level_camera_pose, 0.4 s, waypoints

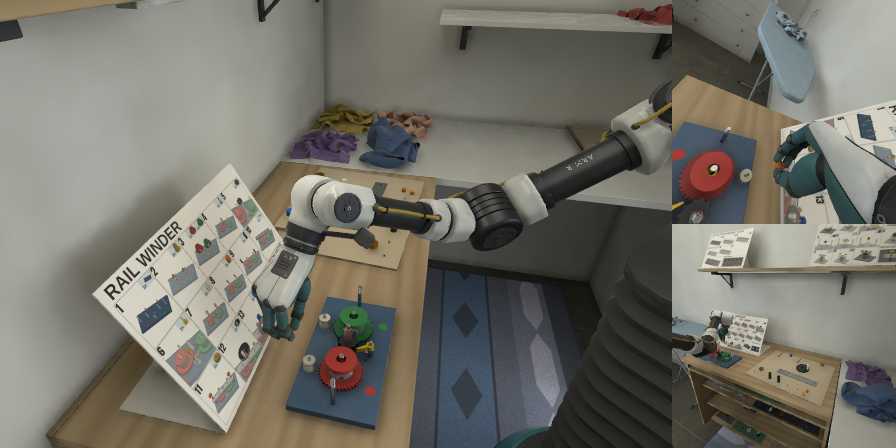R -74 529 501, 0 100 0, -56 0 -83, 5, tips 15 37 123, 24 56 125, 6 57 125, -10 43 56, -22 42 51. Base. Camera 642, 0 54 84, 100 0 0
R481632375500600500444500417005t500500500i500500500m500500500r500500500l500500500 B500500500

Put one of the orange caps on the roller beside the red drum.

R484634375499600498442498418000t501510497i498494498m500496498l501499501
